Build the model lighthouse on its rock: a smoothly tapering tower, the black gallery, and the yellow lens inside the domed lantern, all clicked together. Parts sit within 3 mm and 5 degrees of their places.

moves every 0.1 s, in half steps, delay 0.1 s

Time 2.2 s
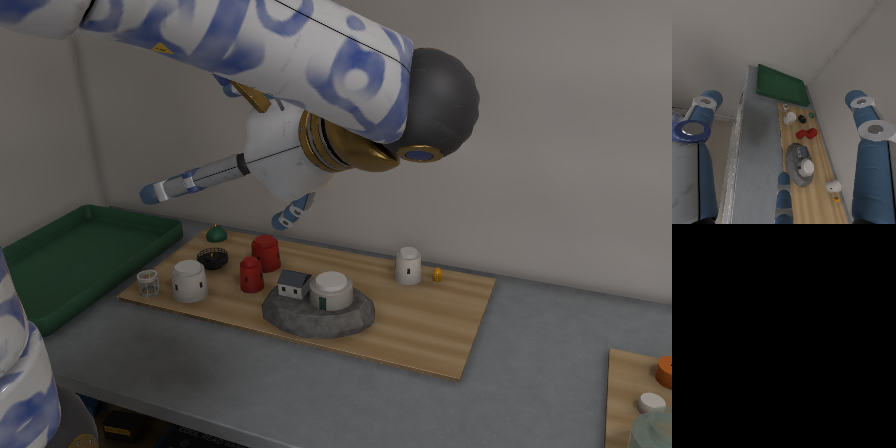C526 R477553392432540562567499574142t500418647i571541647m429541647e452497318

hold
R499502501t500506500i495497500m505497500
R497506506t500512500i490494500m510494500
Rt500511500i490494500m510494500
Rt500509499i491495499m509495499
R500500500t500506500i491495500m509495500
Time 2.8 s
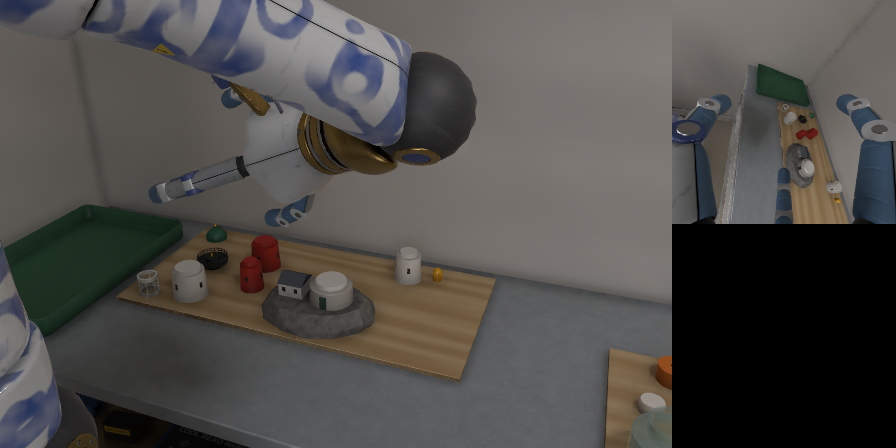C526 R476553393432540562567499574123t500430647i560535647m440535647e452497319

Rt500505500i490495500m510495500
Rt500506500i490494500m510494500
Rt500507500i490494500m510494500
Rt500508500i492495500m508495500
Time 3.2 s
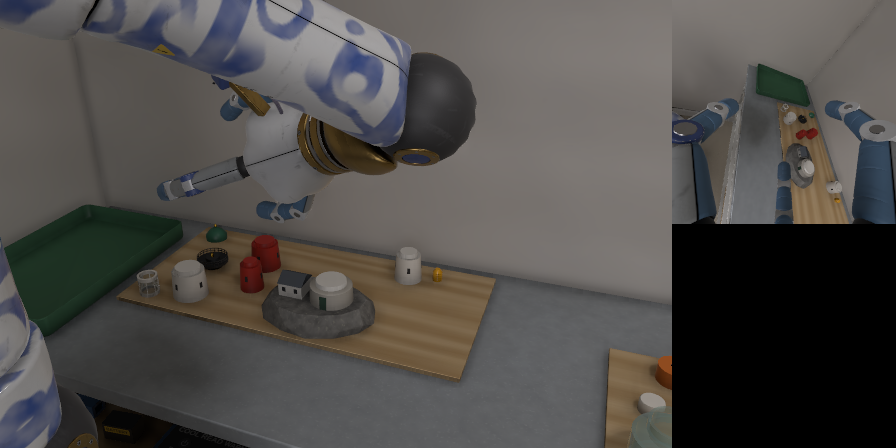C526 R476554393432540562567499574099t500438647i548528647m452528647e452497319

Rt500508500i496498500m504498500 B504505497
Rt500508500i497498500m503498500 B511515490
Rt500499500i499499500m501499500 B519527482
Rt500508499i484491497m516491497 B526537476
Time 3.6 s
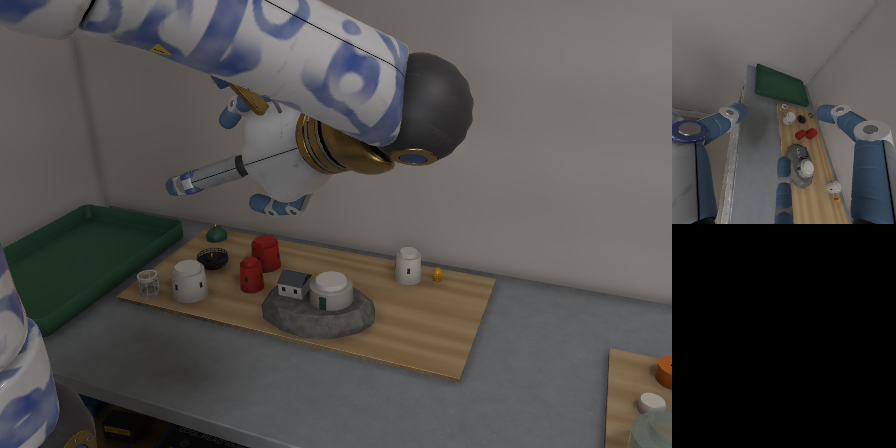C526 R475553396434540563568499573084t500448647i542524647m458524647e447497324

Rt500501500i499500500m501500500 B531544471
Rt500504500 B535548468
Ri507504501m493504501 B536550467
B535549468
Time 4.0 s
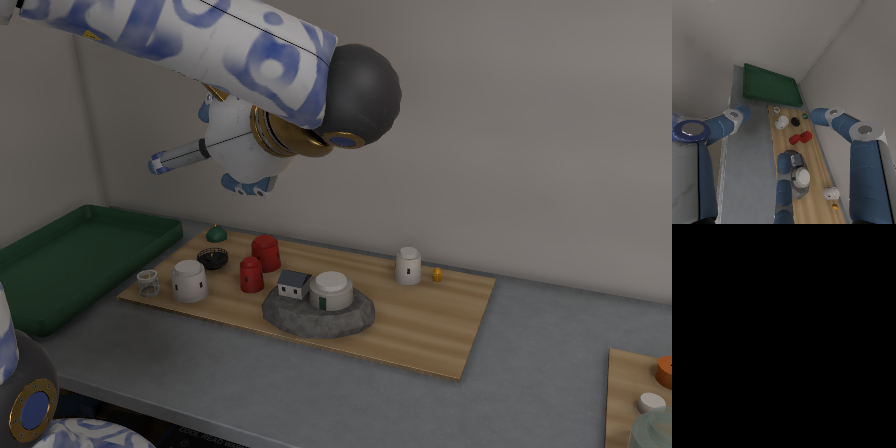C526 R465553410439540569575499567078t500451647i539523647m461523647e432497342

B532544471
B526537476
B519527482
B512517489
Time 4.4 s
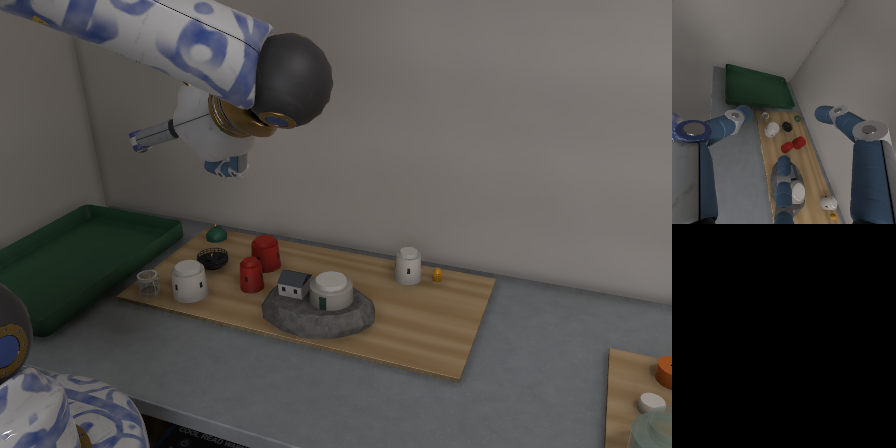C526 R459554424445540573579499561080t500452647i541524647m459524647e422497354

hold
hold
hold
hold
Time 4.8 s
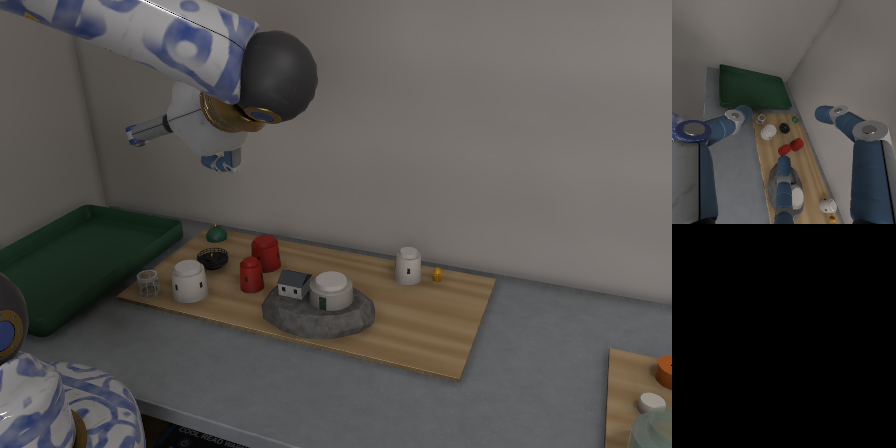C526 R457553426446540574580499559080t500452647i541524647m459524647e419497359

hold
hold
hold
R499502501
R497506500496498499500
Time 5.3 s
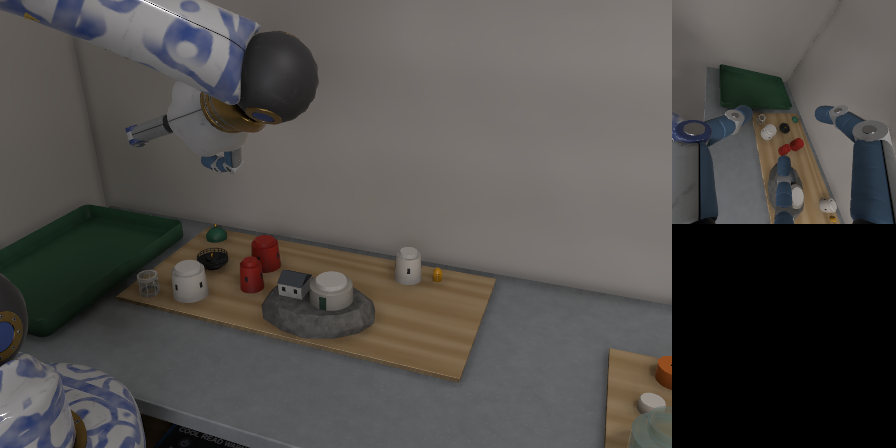C526 R457554427446540574580499559080t500452647i541524647m459524647e419497359

R494514503490498499500
R492524503483496498500
R488534505479494497500e500498518
R486540504474492496500e498498523
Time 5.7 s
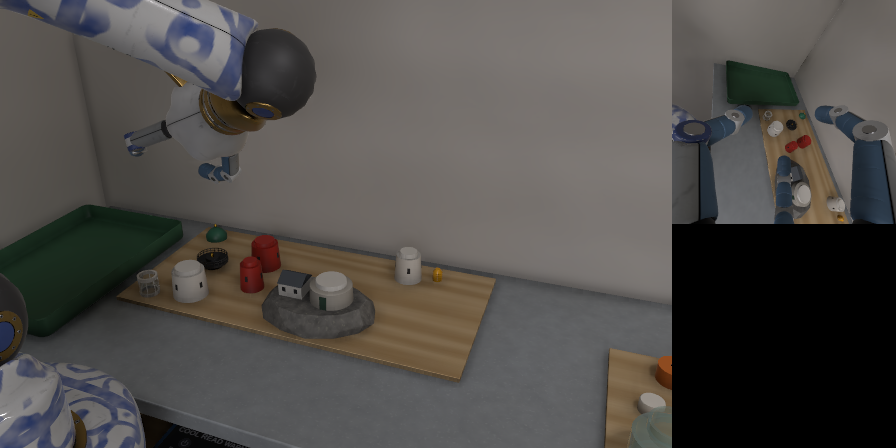C526 R456558427445547569579504561080t500452647i541524647m459524647e419497359

R485548502467492495500e501498523
R486556498464490492500e501498523
R486562495458488489500e503498527
R488564492455488487500e504500528
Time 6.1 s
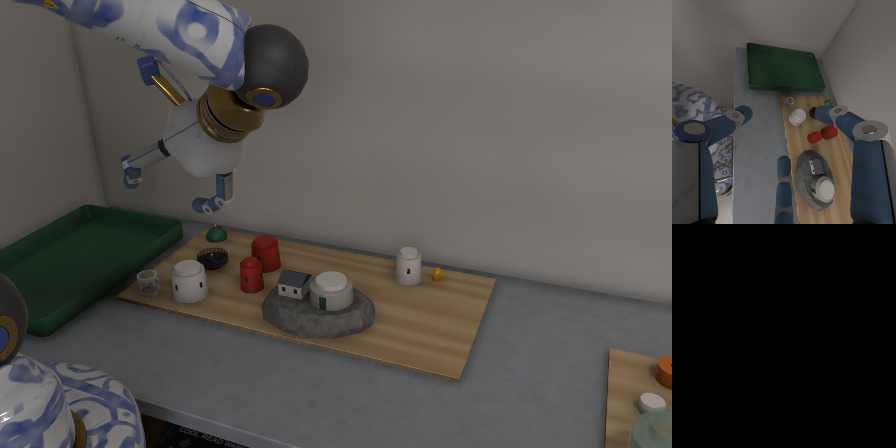C526 R452569426443564551575515564080t500452647i541524647m459524647e419496364

R492566490455486484500e506500529
R496568486456486480500e509500529
R503568484456484477500e510500531
R509564484458482472500
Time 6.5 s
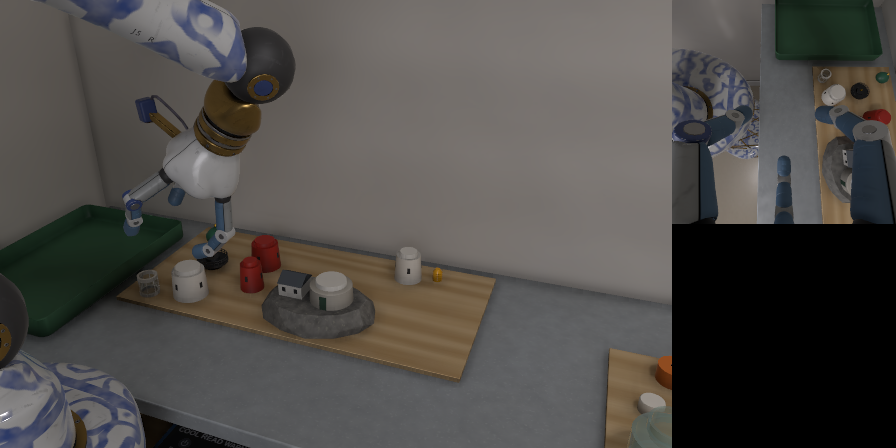C526 R451584423448583521571528565080t500452647i541524647m459524647e421496371

R515560489460480469500
R520554496464478468500
R524548503471476466500e521504524
R528542514481474464500e525504517
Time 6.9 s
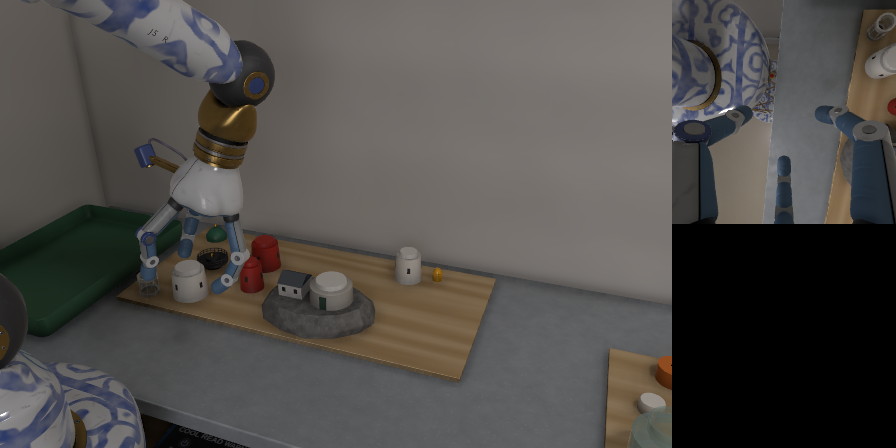C526 R456598420470594486566531568080t500452647i541524647m459524647e426497379

R531536525488472462500e526506513
R526530543495470463500e526506513
R520522558504470466500e525506509
R514512572513470468500e524506503
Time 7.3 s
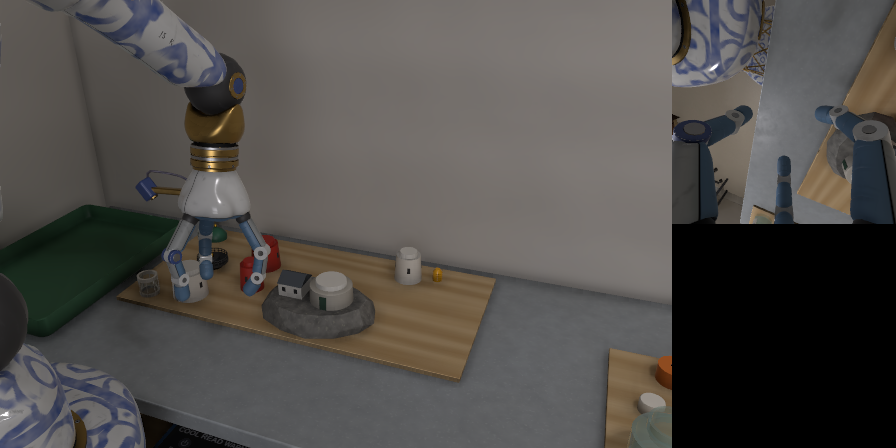C526 R463605426496597478559521578080t500452647i541524647m459524647e430498381

R504504579521470471500e525504496
R491498584527474476500e522504490
R479494580530480481500e522504488
R464494573533486487500e522504482
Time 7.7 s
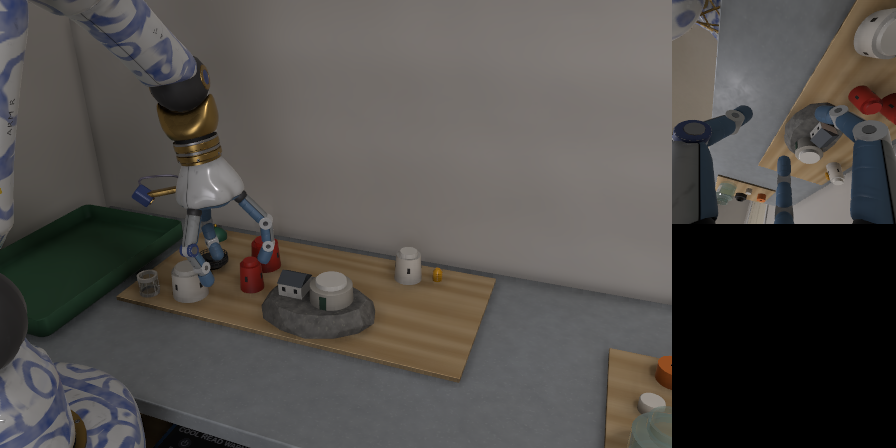C526 R463605446520598497543494590080t500452647i541524647m459524647e438500380

R453492560535492494500e521502476
R446490548536498502500e520504472
R441488538534502507500e520504469
R443486530532504510500e517504469
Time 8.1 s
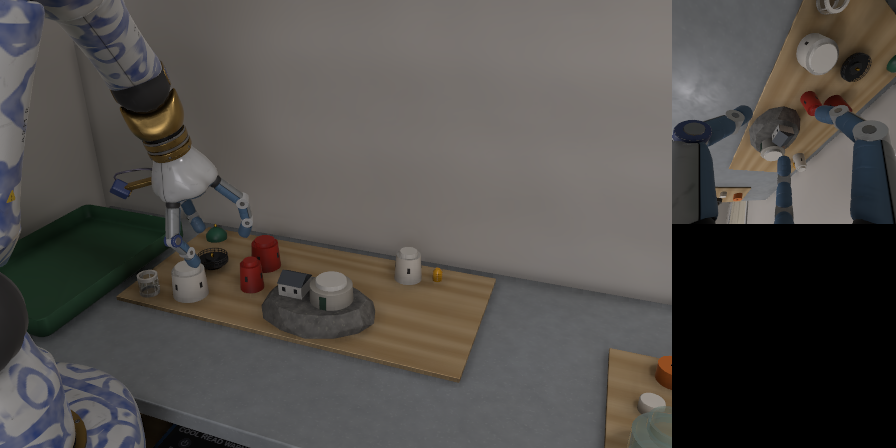C526 R455603457522596519540473587080t500452647i541524647m459524647e441500376

R443482524530502511500e515504468
R447480520527502511500e514504467
R451478515525502512500e511506470
R458478511520500510500e509504473
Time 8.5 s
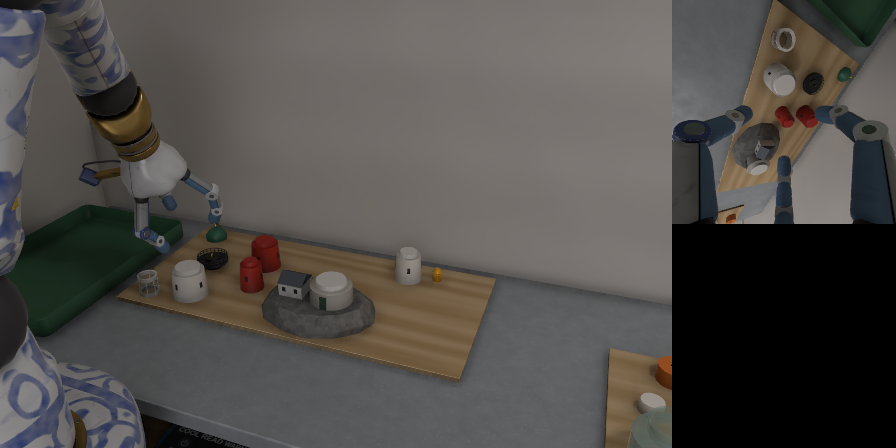C526 R443599462516591539545458579080t500452647i541524647m459524647e444501370

R464480507516500509500e507504477
R471482506515500508500e506502481
R476488503510500507500e505502486
R485492502507498504500
